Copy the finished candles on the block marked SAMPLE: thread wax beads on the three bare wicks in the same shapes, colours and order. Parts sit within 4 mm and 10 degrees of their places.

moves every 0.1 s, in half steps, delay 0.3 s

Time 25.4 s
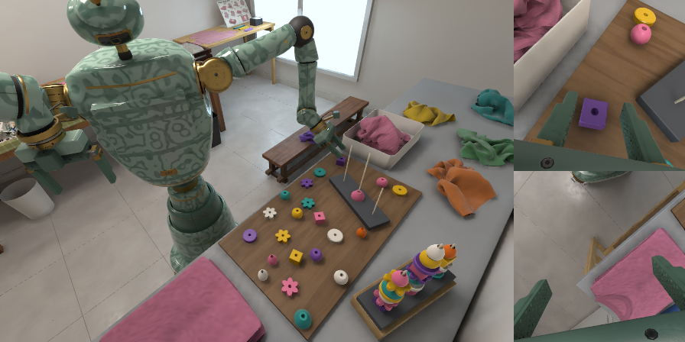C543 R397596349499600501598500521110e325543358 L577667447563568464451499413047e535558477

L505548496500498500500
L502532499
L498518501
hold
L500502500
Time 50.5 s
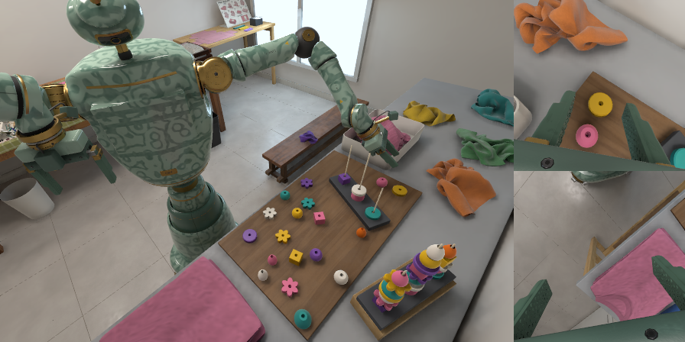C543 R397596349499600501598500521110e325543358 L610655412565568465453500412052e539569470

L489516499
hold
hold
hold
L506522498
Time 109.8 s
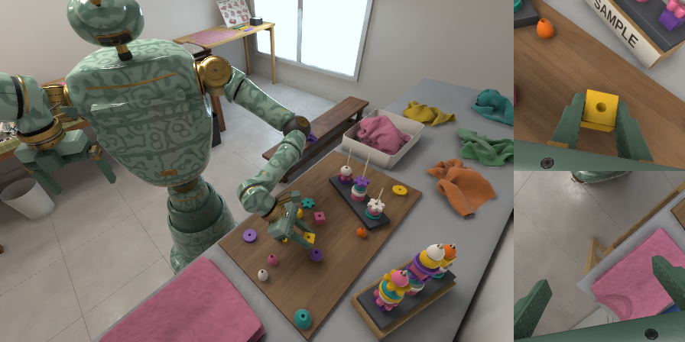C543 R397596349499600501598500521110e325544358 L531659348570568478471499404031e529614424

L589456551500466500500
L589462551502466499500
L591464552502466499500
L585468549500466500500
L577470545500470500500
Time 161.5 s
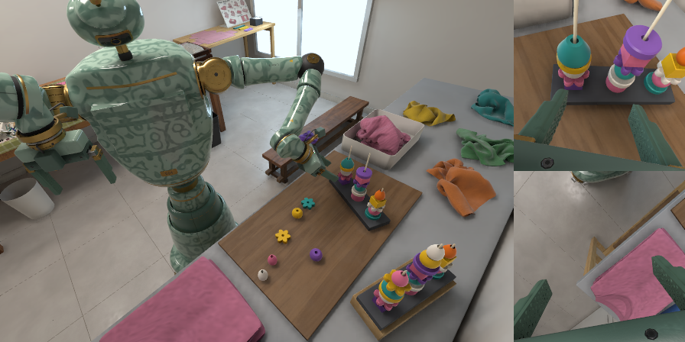C543 R397596349499600501598500521110e325544358 L551652400573568502502500400067e542587457

L422526432500538500500
L422526432500538500500
L422524432498538501500
L421524433498538501500e479544460
L423522436497538500500e478536458
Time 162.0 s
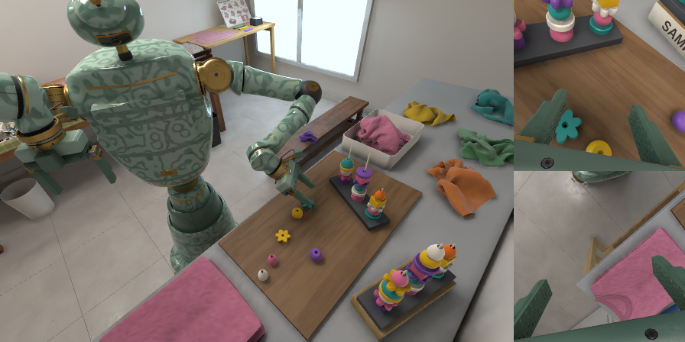C543 R397596349499600501598500521110e325544358 L531659381569568476467500405067e538605446

L431520443499534498500
L446516457500526500500
L464512470498518501500
L484506487498510501500
hold
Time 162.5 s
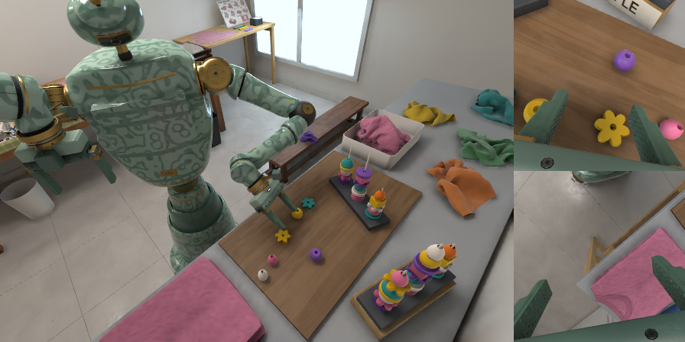C543 R397596349499600501598500521110e325544358 L511665365558568455439499421067e532615436

hold
hold
L503512497
L506526495
L508540494
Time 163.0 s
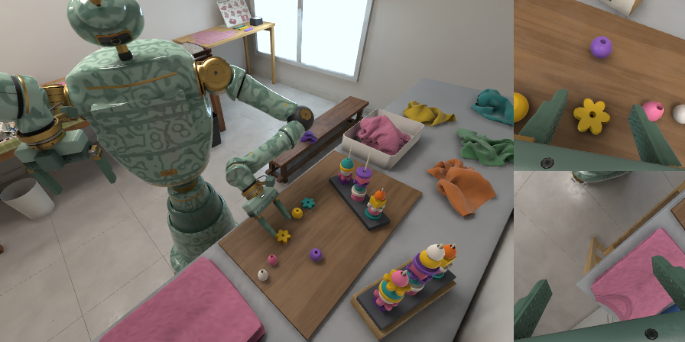C543 R397596349499600501598500521110e325544358 L508667362555568451434499425067e531615435

L508548494
L505542496
L502532499
L498518501
L498510501
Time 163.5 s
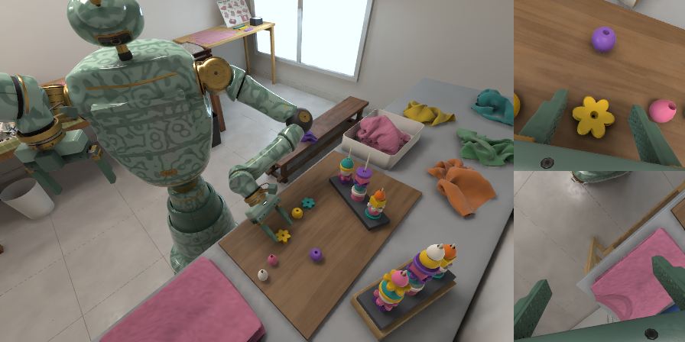C543 R397596349499600501598500521110e325544358 L509676360555568451434499425067e530618435

hold
hold
L500498500500502500472
hold
L500500500500500500500
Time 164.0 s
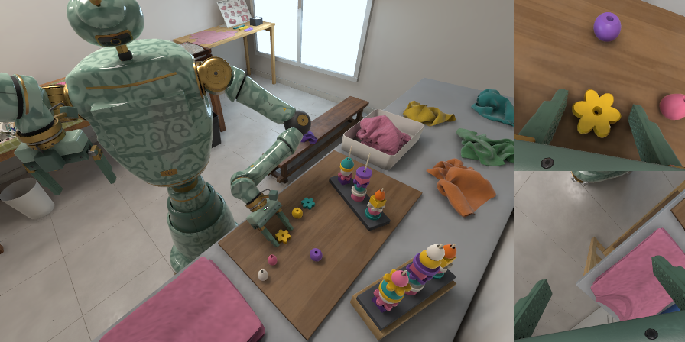C543 R397596349499600501598500521110e325544358 L509680360555568451434499425067e529619435

hold
hold
hold
L506474508500494500500
L517448517500488500500
L538438533500478500500
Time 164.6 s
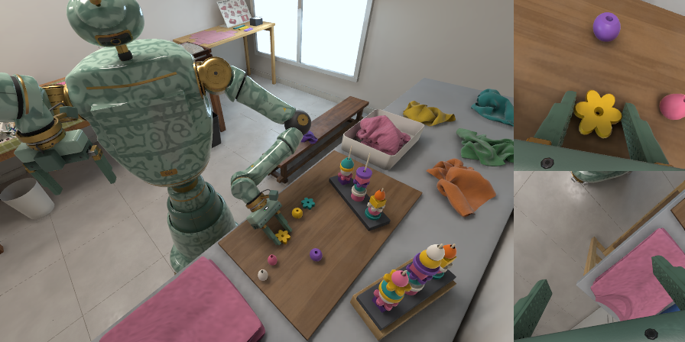C543 R397596349499600501598500521110e325544358 L509680360555568451434499425050e529619435

L560440549500466500500
L572442557502462499500
L575444562502462499500e528448531
L575446565502462499500
L574444566502460499500
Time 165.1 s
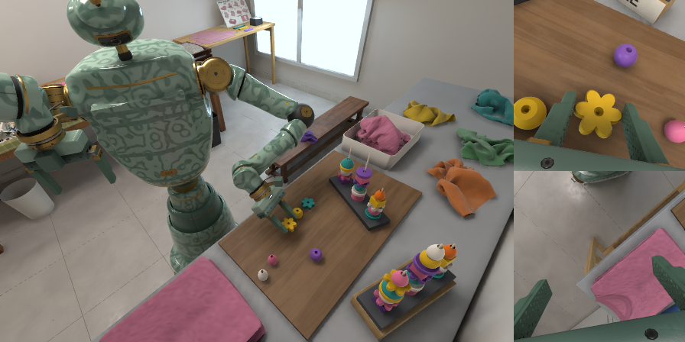C543 R397596349499600501598500521110e325544358 L519667368562568462449498414050e534612441

L572442567500460500500
L571440566500462500500
L571438569502462499500
L569440570503462500500
L566440573501462502500
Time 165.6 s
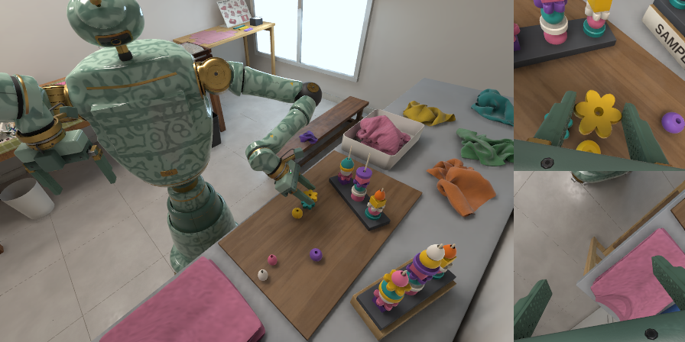C543 R397596349499600501598500521110e325544358 L538652385572568485481499402050e541595451

L563438572500462500500
L559440571502464499500
L552446566502468499500
L541460552500476500500
L530472535500484500500
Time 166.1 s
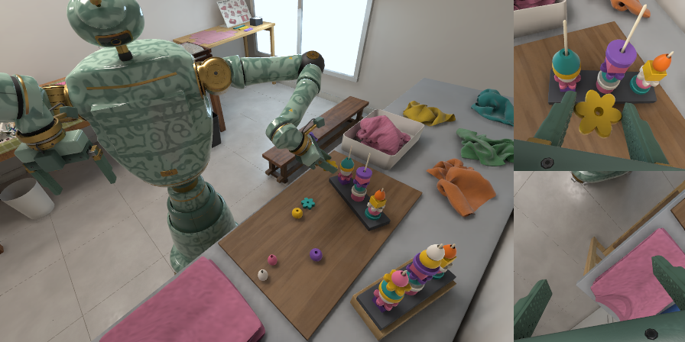C543 R397596349499600501598500521110e325544358 L556636403572568511515500401050e541575463

L515484518500492500500
L505494506500496500500
hold
hold
L515500506
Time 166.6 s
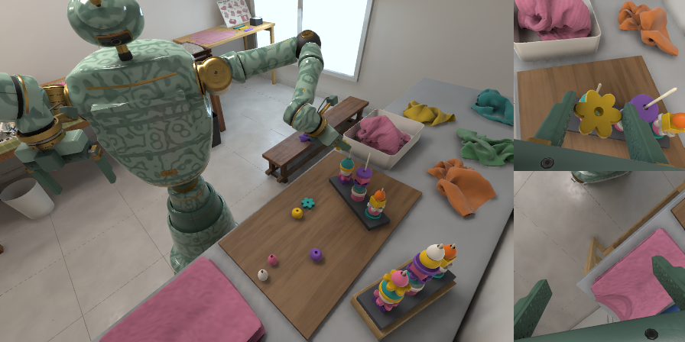C543 R397596349499600501598500521110e325544358 L564628413570568522530500405050e539567468

L532500513
L541500515
L540500513
L529502510
L515506506
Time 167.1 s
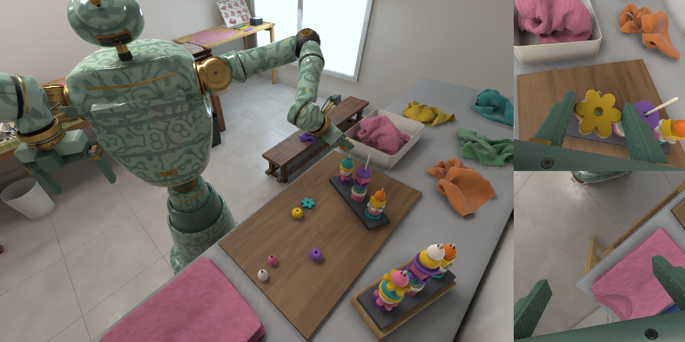C543 R397596349499600501598500521110e325544358 L568629415570568523531500405050e539565470

L505510503
L501514502
L500522500
L500532500
L497544500
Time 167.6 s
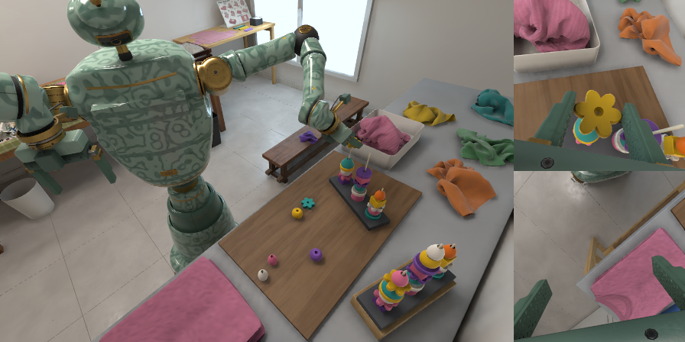C543 R397596349499600501598500521110e325544358 L574631416570568523531500405050e538564470

L497550500
L498550501
L498542501
L497528500500502500500
L498514501
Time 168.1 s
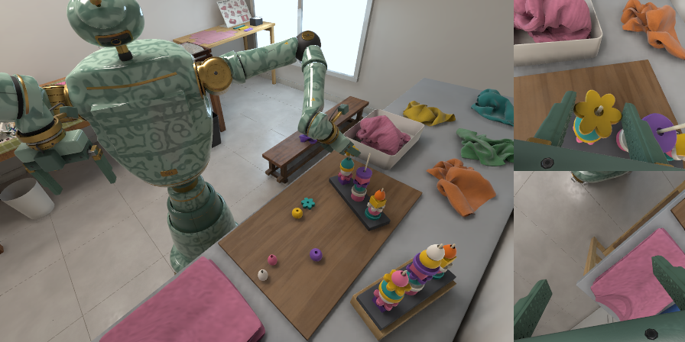C543 R397596349499600501598500521110e325544358 L574641416570568523531500405050e540569467

hold
L498504501
hold
hold
L500500500500500500500
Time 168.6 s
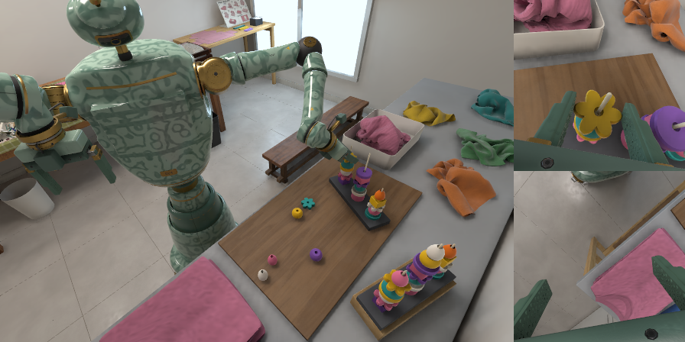C543 R397596349499600501598500521110e325544358 L573646416571567522530500405050e540571466

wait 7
L500500500500500500513
hold
hold
hold
L494494500
L478480495500500503500
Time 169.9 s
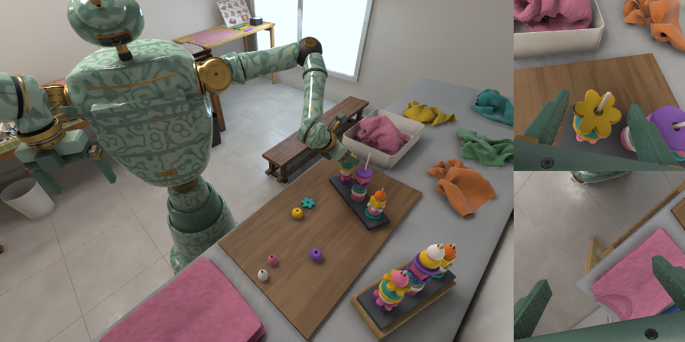C543 R397596349499600501598500521110e325544358 L574646416570567522530500405063e541571466

L458472488500502503500
L443488472500510500500
L434516459500518500490
L425536448500524500500
L420546442500528500500
L416550440499530498500
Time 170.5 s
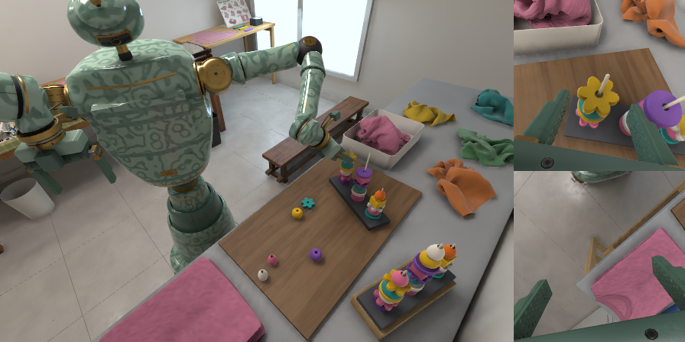C543 R397596349499600501598500521110e325544358 L564643412571568519525500403063e541574464

L416548440499530498500
L415546438500530500500
L413546440500530500500
L417544444500528500500
L425538451500526500500
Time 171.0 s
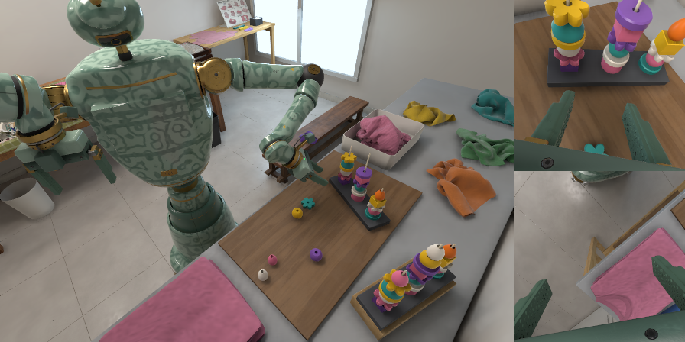C543 R397596349499600501598500521110e325544358 L542655396573568499500500400053e540596452

L441530461500520500500e479546465
L463522474497514500500
L483512489
L494502500
L498498501
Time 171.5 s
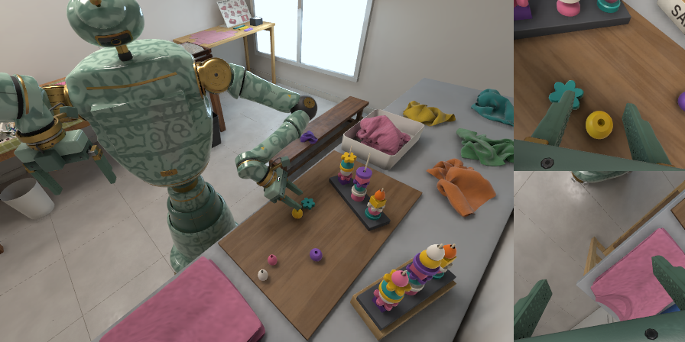C543 R397596349499600501598500521110e325543358 L523665384572568484478500403053e534612442

hold
L500502500
L504512499
L508526501
L512540498
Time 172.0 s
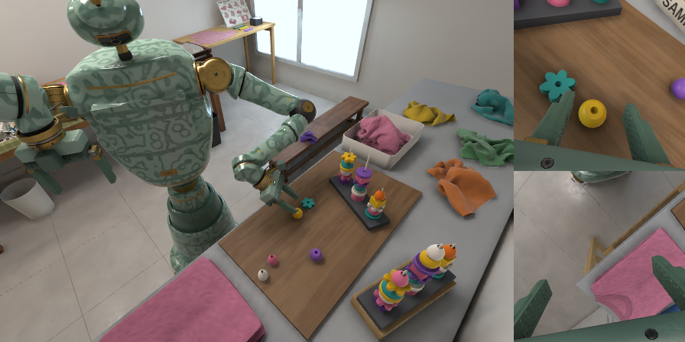C543 R397596349499600501598500521110e325544358 L522667383571568482476499403053e534613441

L512546498
L507540499
L501530502
L498518501
L498508501
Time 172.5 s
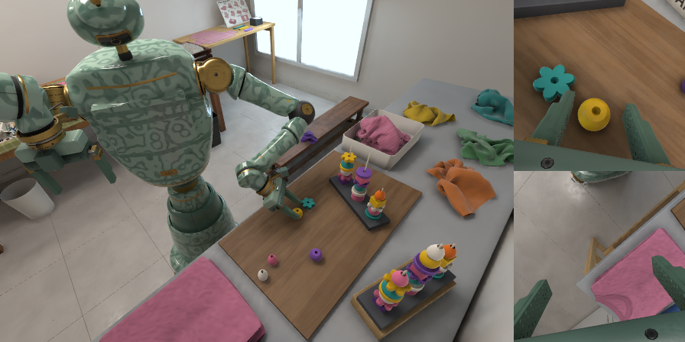C543 R397596349499600501598500521110e325544358 L524676382571568482476499403053e533615441

hold
hold
L500500500500500500472
hold
hold
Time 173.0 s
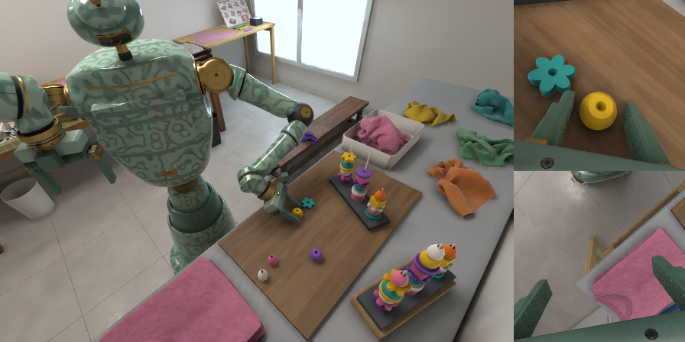C543 R397596349499600501598500521110e325544358 L524679382571568482476499403053e532616441

hold
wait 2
L505468503
L515436506500498500500
L535422510500496500500
L554422515502494499500
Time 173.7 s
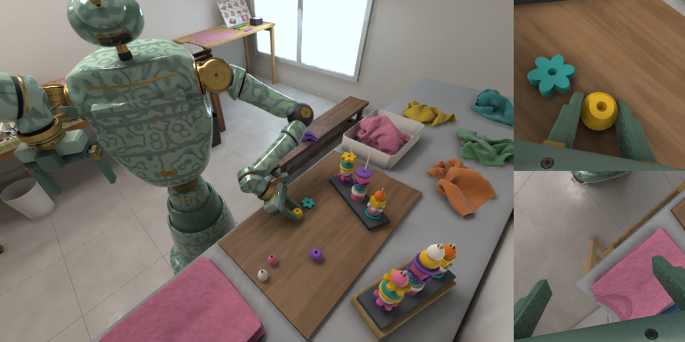C543 R397596349499600501598500521110e325544358 L524679382571568482476499403035e533615442

L565422519502494499500
L566424520500494500500
L565426521500494500500
L568422522500494500500
L566424523500494500500
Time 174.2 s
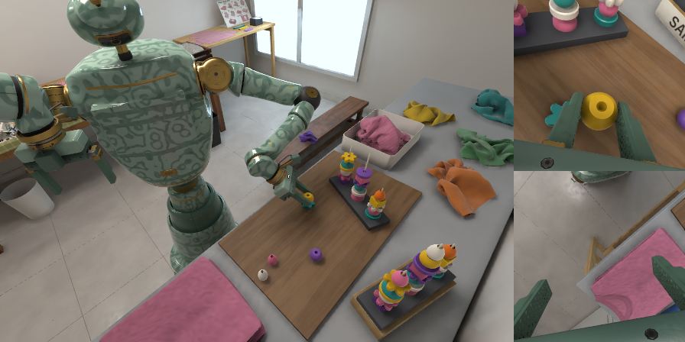C543 R397596349499600501598500521110e325544358 L537658386572568484479499402035e540597450

L563424523500494500500
L562422524500494500500
L562422524500494500500
L559426524500494500500
L555434522500494500500
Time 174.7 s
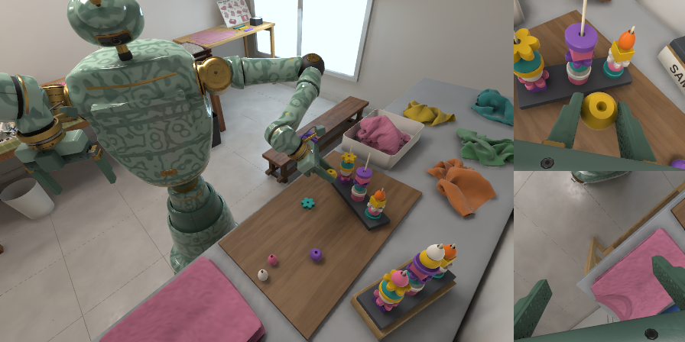C543 R397596349499600501598500521110e325544358 L554638391572568488485499401035e541576462

L544450515e489474525
L530468511502498499500e494490518
L515484506
hold
hold
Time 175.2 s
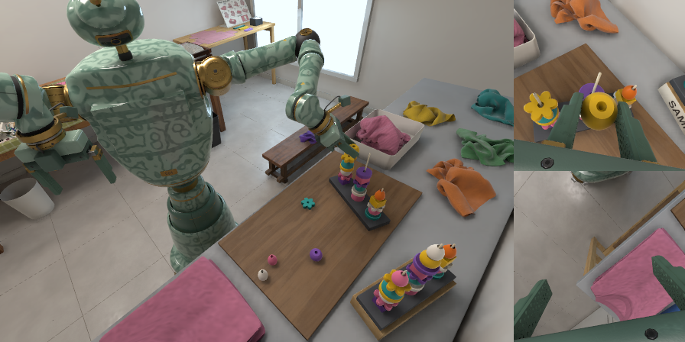C543 R397596349499600501598500521110e325544358 L568622396572568491489499401035e539566471

hold
L517500499
L534500497
L544502497
L541500497
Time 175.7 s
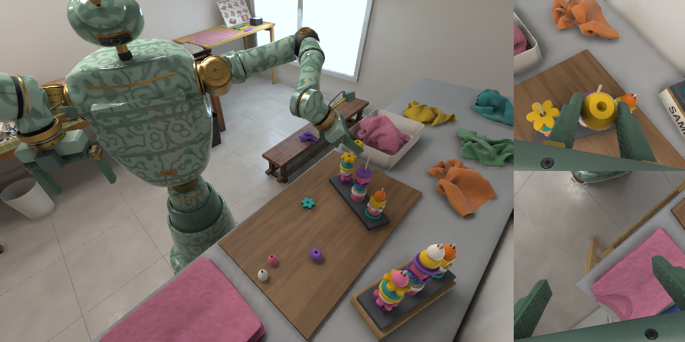C543 R397596349499600501598500521110e325544358 L571621396573568492489500401035e539566471

L529502497
L516506497
L507510499
L501514502
L498522501
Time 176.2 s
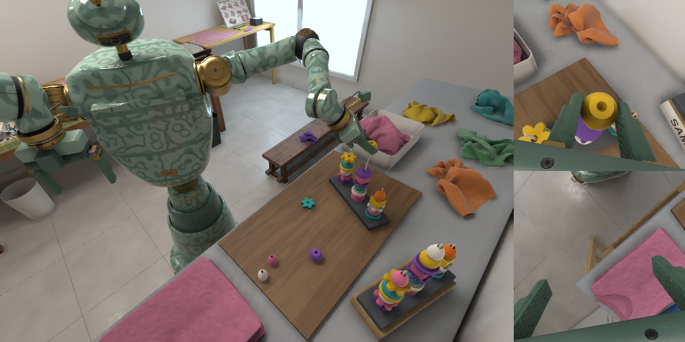C543 R397596349499600501598500521110e325544358 L580622395573568492489500401035e539567470

L498530501
L498536501
L498542501
L498550501
L497556500
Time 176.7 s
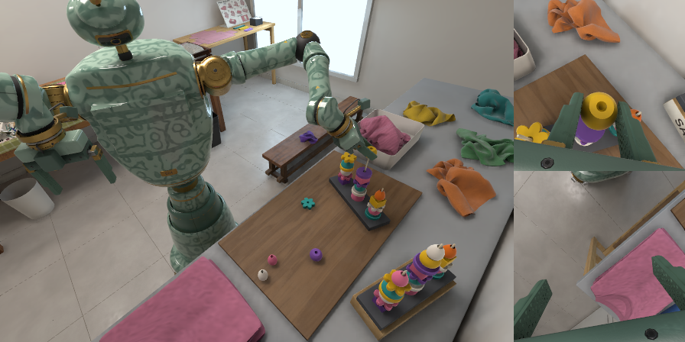C543 R397596349499600501598500521110e325544358 L580629395573568492489500401035e540568469

L497548500
L498536501
L498520501
L498510501
L498504501
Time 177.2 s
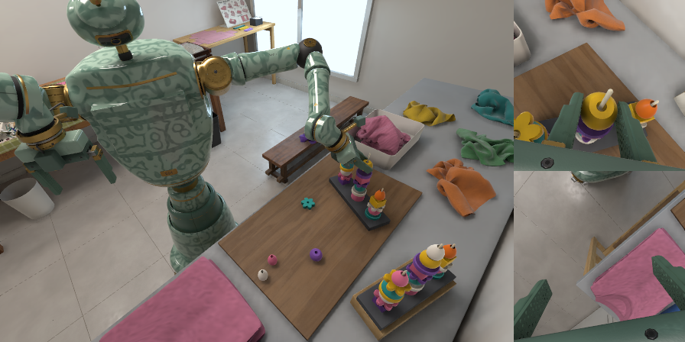C543 R397596349499600501598500521110e325544358 L580642395573568492489500401035e541573465

hold
hold
L500500500500500500500
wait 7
L500500500500500500513
hold
hold
hold
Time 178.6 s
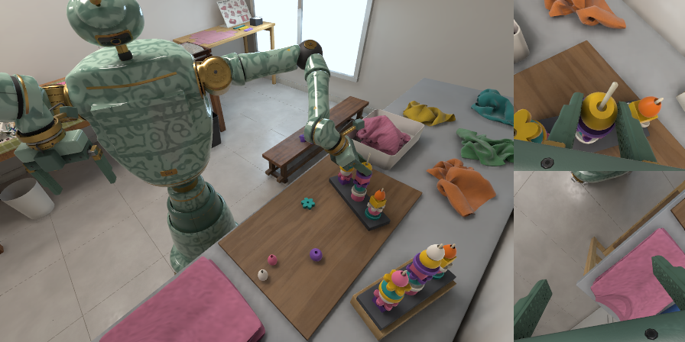C543 R397596349499600501598500521110e325544358 L580643395573568492489500401035e541573465

L494494502
L473476505
L449464501
L432478484500504500500
L424500462500506500497
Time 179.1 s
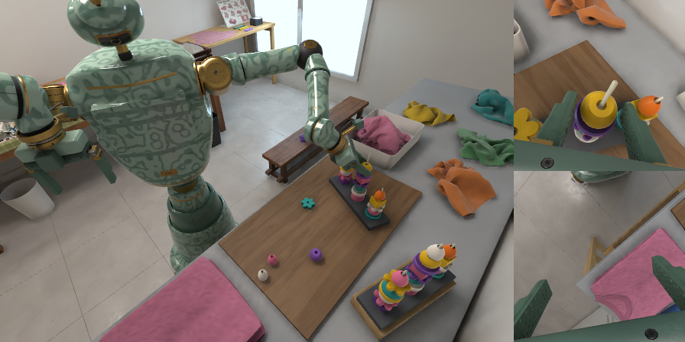C543 R397596349499600501598500521110e325544358 L578641396573568492489500401048e541572466

L420520445501508502500
L418528436500510500500
L415532433500510500500
L417532432500510500500
L418534430500510500500
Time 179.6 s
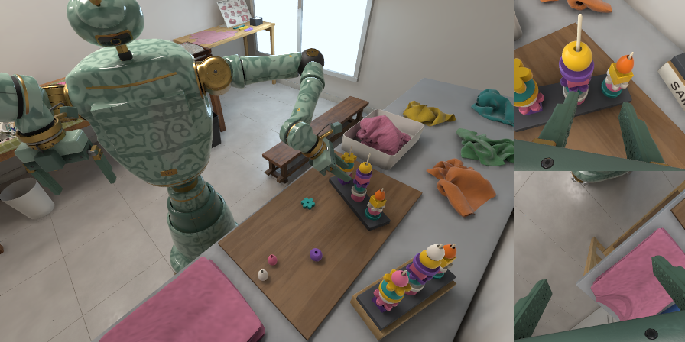C543 R397596349499600501598501521110e325544358 L557642385572568488483500401045e542583457

L417534429499510498500
L418532430499508498500e467570420
L415532430498508501500
L417530432498510501500
L415530430500510500500
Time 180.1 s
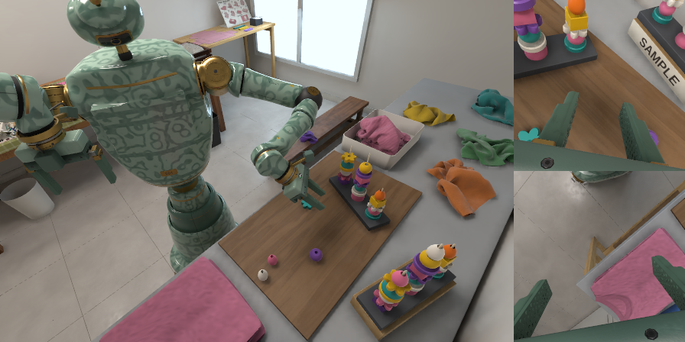C543 R397596349499600501598501521110e325543358 L535651366571568481475500403045e536605436

L415528430500510500500
L417528432500510500500
L415526433497510500500
L416526434497510500500
L419526437500510500500
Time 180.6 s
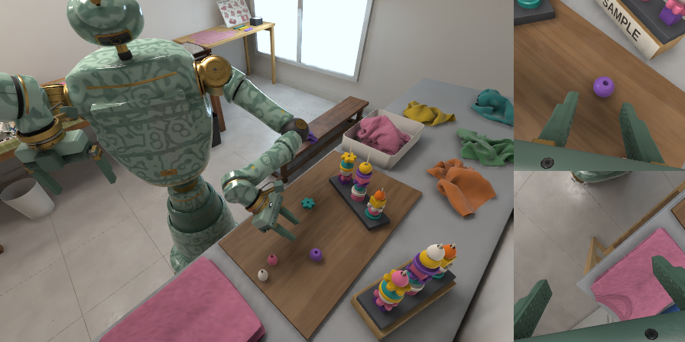C543 R397596349499600501598501521110e325543358 L512659348569568476467500406045e521619416

L426524442500508500500
L442520455498506501500
L463512471498506501500
L483506489
L495500497
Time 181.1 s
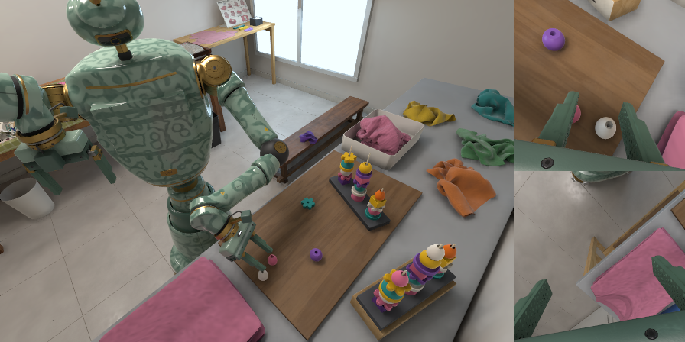C543 R397596349499600501598500521110e325543358 L492665332568568471461500408045e504624401

hold
hold
L506512500
L509526498
L512540495
L512548495
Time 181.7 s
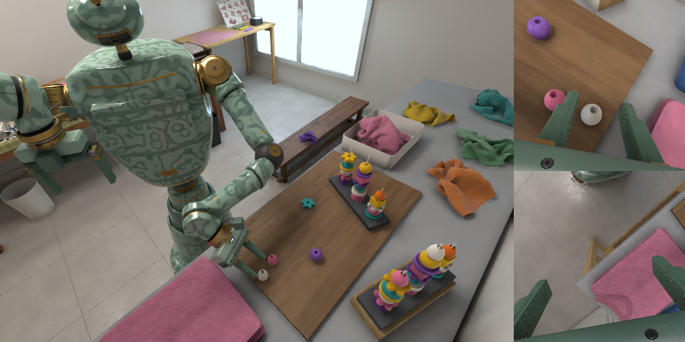C543 R397596349499600501598500521110e325543358 L490666330567568469459499409045e503624400

L507544499
L501532502
L498518501
L500508500e500496494
L498504501
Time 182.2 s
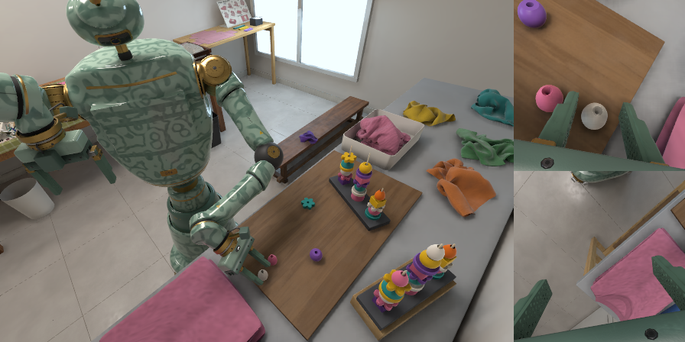C543 R397596349499600501598500521110e325543358 L492677329567568470459499409045e501625400

hold
hold
L500498500500500500472
hold
hold
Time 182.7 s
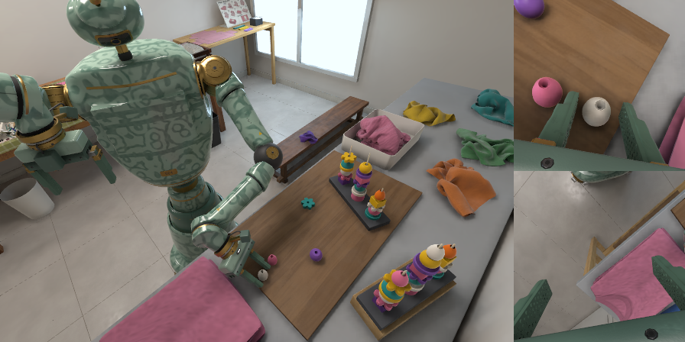C543 R397596349499600501598500521110e325544358 L492679329567568469459499409045e502625399

hold
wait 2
L504464505
L511430507500498500500
L528416518
L547418534500496500500
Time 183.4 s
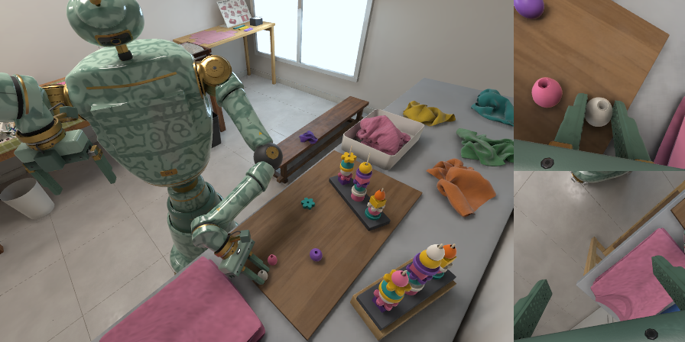C543 R397596349499600501598500521110e325544358 L492679329567568469459499409027e503624400

L563432547
L572444555502496499500
L574450561502496499500e567470556
L574454563502496499500e567462561
L575458565500496500500
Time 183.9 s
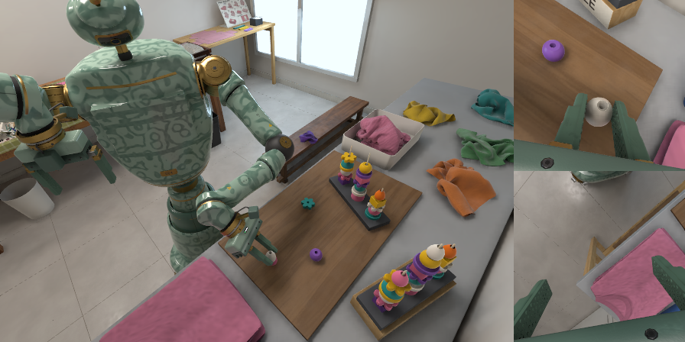C543 R397596349500600501598500521110e325544358 L503659337567568470460499408027e516620409

L574460566500496500500
L575460568502496499500
L573460569502496499500
L573460569500496500500
L572458570500496500500
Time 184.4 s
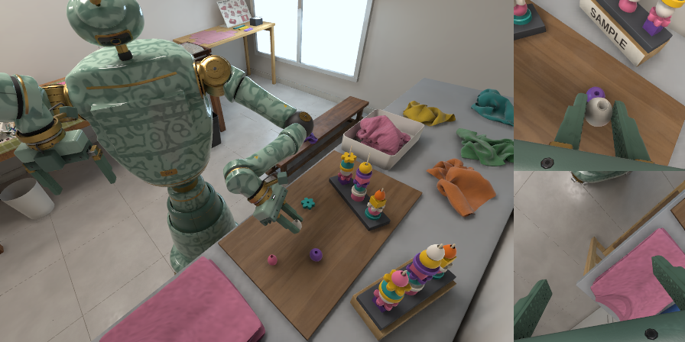C543 R397596349500600501598500521110e325544358 L523647353568568472462499407027e533608427

L571458569
L571458569500496500500
L571458569
L569460570
L568458571503498500500
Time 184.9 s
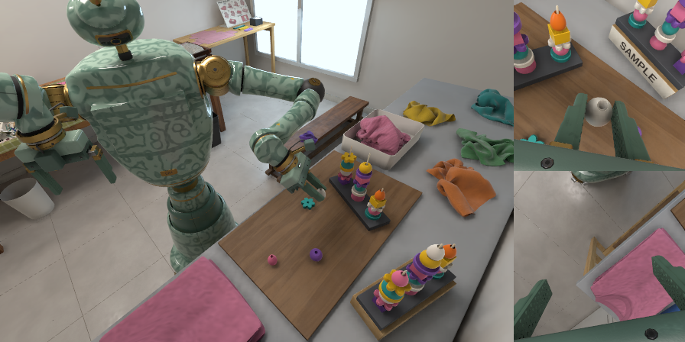C543 R397596349499600501598500521110e325544358 L542636371569568474465499406027e542589450

L568458571503496500500
L566462567500496500500
L560466559e469438565
L547474547500498500500
L533482533
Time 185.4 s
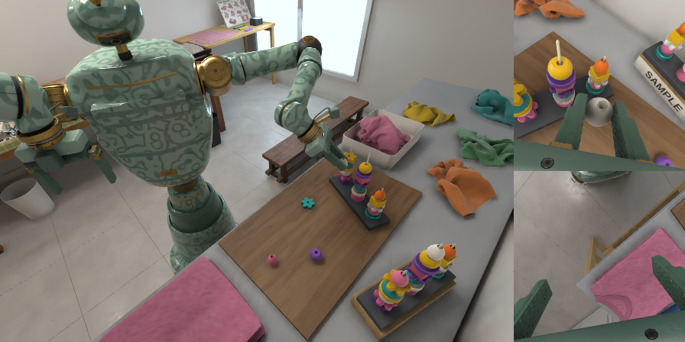C543 R397596349499600501598500521110e325544358 L561626390569568476468500405027e538564472

L516490516
hold
hold
L498500501
L503500500
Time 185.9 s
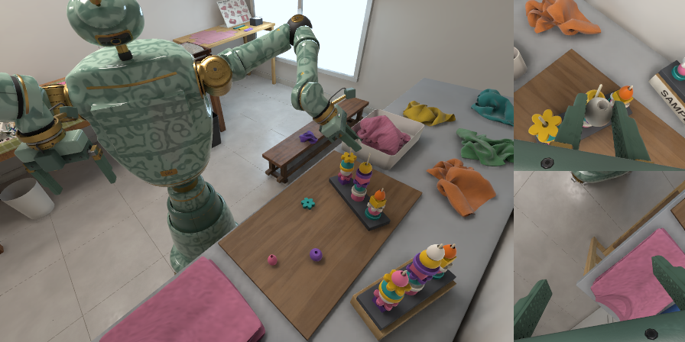C543 R397596349499600501598500521110e325544358 L570621398570568477469499405027e534558479

L516500494
L531500490
L539500488
L538502486
L528504490
